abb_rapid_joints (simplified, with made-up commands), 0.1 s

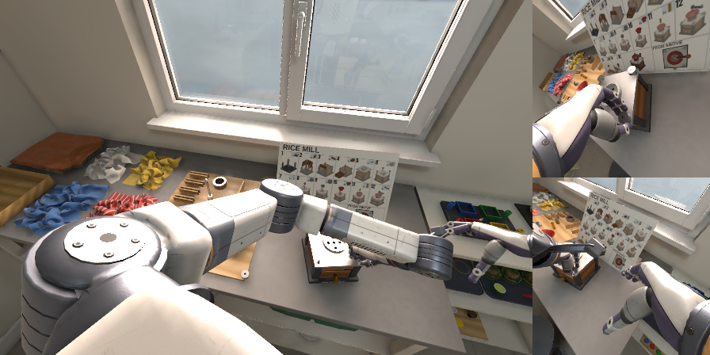R joints 54 21 -39 59 82 -78 -26, 633 -102 223, -34 26 -90, 61 79 0, 96, tips 15 -12 123, 21 106 124, 4 106 125, -13 107 122, -28 104 102. L joints 59 8 -84 77 38 -115 143, 531 63 130, 0 0 -100, -21 -98 0, 22, tips 15 -29 124, 24 -66 125, 6 -65 125, -10 -40 66, -21 -39 59. Torso joints 887. Base. Camera 111 55 753, 53 49 -69, 68 -74 0
T_ROB_R: MoveAbsJ [54.1,20.8,-39.0,58.9,82.0,-78.3,-26.0], v10, fine, tool0;
T_ROB_R: g_MoveTo 96.0;
T_ROB_R: Set_thumb [15.0,-12.1,123.1];
T_ROB_R: Set_index [21.1,105.7,124.2];
T_ROB_R: Set_middle [4.0,106.4,125.3];
T_ROB_R: Set_ring [-12.5,106.7,121.6];
T_ROB_R: Set_little [-28.1,104.4,102.2];
T_ROB_L: MoveAbsJ [59.1,8.2,-83.7,77.1,38.2,-115.3,142.6], v10, fine, tool0;
T_ROB_L: g_MoveTo 21.7;
T_ROB_L: Set_thumb [15.1,-29.1,124.4];
T_ROB_L: Set_index [24.0,-66.0,125.3];
T_ROB_L: Set_middle [5.9,-65.5,125.1];
T_ROB_L: Set_ring [-10.0,-40.0,66.2];
T_ROB_L: Set_little [-21.3,-38.6,59.2];
Set_torso [887.0];
Set_base [0.0,0.0,0.0];

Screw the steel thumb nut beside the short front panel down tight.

T_ROB_R: MoveAbsJ [54.1,20.8,-39.0,59.0,82.0,-78.3,-25.9], v10, fine, tool0;
T_ROB_R: Set_thumb [14.9,-12.0,123.1];
T_ROB_R: Set_index [21.1,105.6,124.3];
T_ROB_R: Set_ring [-12.6,106.7,121.6];
T_ROB_R: Set_little [-28.2,104.3,102.2];
T_ROB_L: MoveAbsJ [60.7,11.0,-87.7,82.6,36.8,-111.0,135.9], v300, fine, tool0;
T_ROB_L: g_MoveTo 4.3;
T_ROB_L: Set_thumb [16.1,-46.1,119.4];
T_ROB_L: Set_index [23.0,-58.0,123.3];
T_ROB_L: Set_middle [5.9,-58.5,122.1];
T_ROB_L: Set_ring [-10.0,-40.0,64.2];
T_ROB_L: Set_little [-21.3,-39.5,58.2];
Set_base [0.0,-0.1,0.0];
